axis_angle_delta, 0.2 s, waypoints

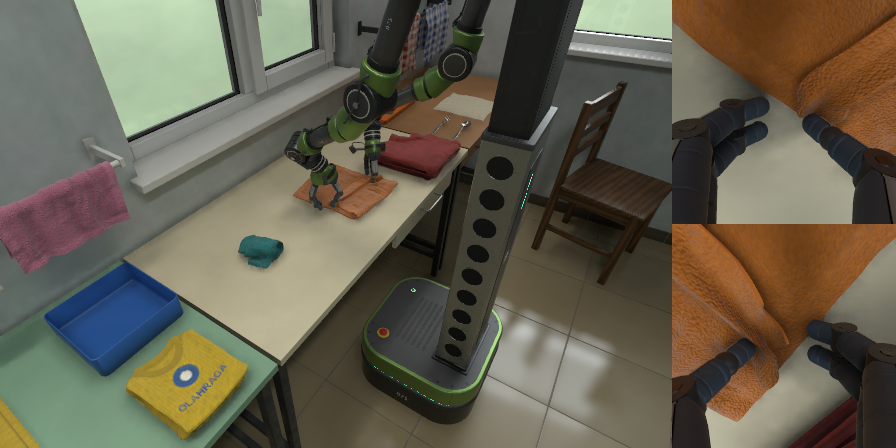R 371 -117 171, 3 -2 -100, 67 -74 3, 42, tips 0 -32 145, 12 26 147, -12 27 147. L 405 131 173, -1 -1 -100, -76 -65 1, 27, tips 0 24 145, 12 -20 147, -12 -20 147. Base. Camera -282 1031 979, 46 -64 -62, -82 -57 -3

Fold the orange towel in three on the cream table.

right position: 0.2 -0.2 0.1; rotation: 0.73 0.68 0.03 0.9; gripper: 4.8; thumb: 0.0 -0.4 0.0; index: 0.0 0.3 0.0; middle: 0.0 0.3 0.0
left position: 0.2 0.2 0.1; rotation: 0.46 -0.88 0.10 0.1; gripper: 2.8; thumb: 0.0 -0.1 0.0; index: 0.0 -0.2 0.0; middle: 0.0 -0.1 0.0
base: 0.0 0.0 0.0
